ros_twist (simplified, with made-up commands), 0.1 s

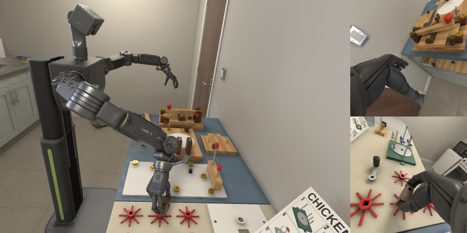R 485 -532 922, 23 -12 -97, -48 -88 0, 39, tips 13 11 105, 20 63 105, 5 63 105, -8 36 47, -18 35 43. L 532 532 1045, 0 0 -100, -82 57 0, 81, tips 13 10 103, 18 -89 104, 3 -90 105, -11 -90 102, -24 -88 86. Base. Camera 442 -1014 1469, 9 91 -41, 99 -6 10

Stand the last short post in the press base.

right_twist: {linear: {x: 0.197, y: 0.474, z: 0.107}, angular: {x: -0.02, y: 0.02, z: 2.66}}
right_gripper: {position: 0.024}
right_thumb: {thumb_x: 0.000, thumb_y: 0.000, thumb_z: 0.000}
right_index: {index_x: 0.000, index_y: 0.000, index_z: 0.000}
right_middle: {middle_x: 0.000, middle_y: 0.000, middle_z: 0.000}
right_ring: {ring_x: 0.000, ring_y: 0.000, ring_z: 0.000}
right_little: {little_x: 0.000, little_y: 0.000, little_z: 0.000}
left_twist: {linear: {x: 0.000, y: 0.000, z: 0.000}, angular: {x: 0.00, y: 0.00, z: 0.00}}
left_gripper: {position: 0.081}
left_thumb: {thumb_x: 0.000, thumb_y: 0.000, thumb_z: 0.000}
left_index: {index_x: 0.000, index_y: 0.000, index_z: 0.000}
left_middle: {middle_x: 0.000, middle_y: 0.000, middle_z: 0.000}
left_ring: {ring_x: 0.000, ring_y: 0.000, ring_z: 0.000}
left_little: {little_x: 0.000, little_y: 0.000, little_z: 0.000}
cmd_vel: {linear: {x: 0.000, y: 0.000}, angular: {z: 0.00}}
